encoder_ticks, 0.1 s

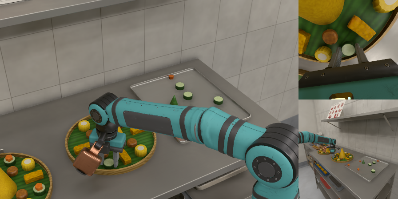R joints -31 1 107 0 73 -114, 569 303 26, -1 0 -100, -58 -82 0, 38. Base. Camera -423 566 1023, 75 -31 -58, -37 -93 2
1698,2057,3263,2049,2873,751,38,0,0,2048

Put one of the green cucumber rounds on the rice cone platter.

1697,2057,3262,2049,2875,751,48,0,0,2048
